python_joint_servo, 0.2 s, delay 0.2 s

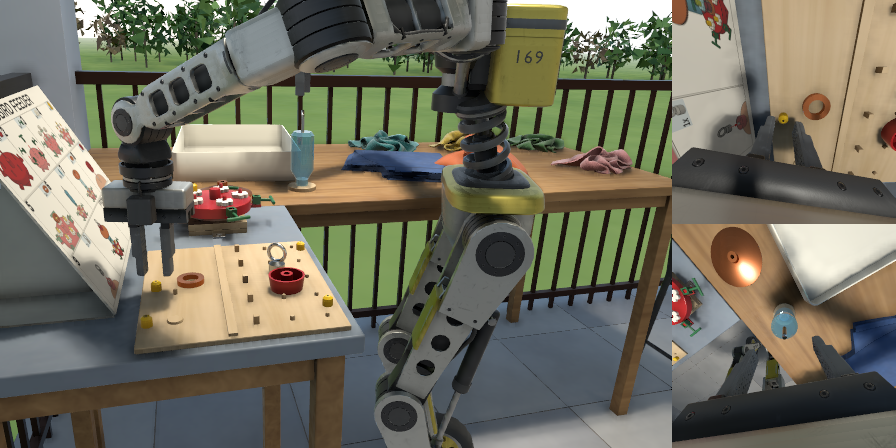R joints 129 61 -124 121 -74 82 -127, 368 -258 1047, 0 0 -100, 0 -100 0, 76. L joints 86 56 -112 79 -87 65 -60, 478 370 846, 0 0 -100, -99 -11 0, 26. Torso joints 444. Base. Camera 157 1058 1163, 9 -94 -32, -99 -10 3
right.servo_j([2.253, 1.067, -2.162, 2.104, -1.290, 1.437, -2.219])
right.gripper.move(0.076)
left.servo_j([1.502, 0.971, -1.955, 1.388, -1.524, 1.133, -1.042])
left.gripper.move(0.026)
torso.move(0.444)
base.move(0.000, 0.000, 0.000)

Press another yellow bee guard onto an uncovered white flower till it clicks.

right.servo_j([2.253, 1.066, -2.162, 2.103, -1.290, 1.437, -2.219])
left.servo_j([1.483, 0.961, -1.957, 1.373, -1.529, 1.115, -1.043])
